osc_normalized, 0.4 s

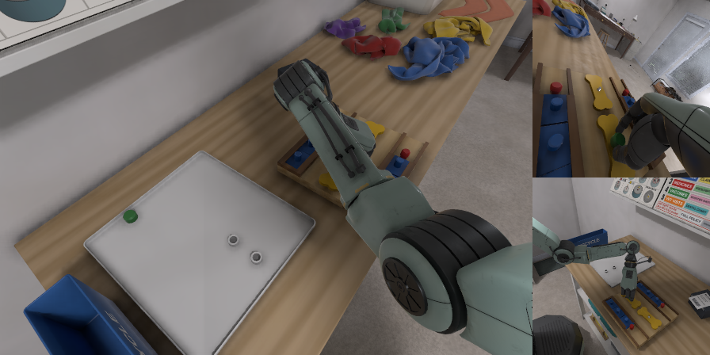R 575 -337 59, 0 0 -100, -63 -77 0, 10, tips 14 36 149, 26 78 151, 8 54 85, -13 50 74. Base. Camera 362 101 573, 47 -42 -78, -69 -72 -3

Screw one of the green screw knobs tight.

[0.000, 0.000, 0.000, 0.000, 0.000, 0.000, 0.72, -0.014, -0.103, 0.019, -0.019, 0.102, 0.018, 0.000, 0.000, 0.000, 0.000, 0.000, 0.000, 0.000, 0.000, 0.000]
